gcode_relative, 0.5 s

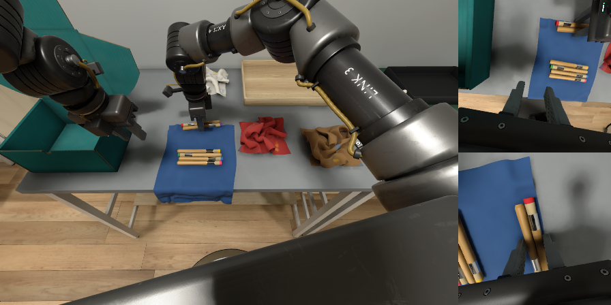R 602 -34 16, 0 0 -100, 99 -11 0, 29. L 471 138 155, 16 -20 -97, -30 -94 14, 34. Base. Head -14 55. Camera 120 -17 514, 56 -14 -82, -24 -97 0

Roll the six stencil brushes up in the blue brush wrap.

T1 G91 G1 X2.4 Y-0.3 Z0.0 A0.0 B0.0 C0.0 S26.5
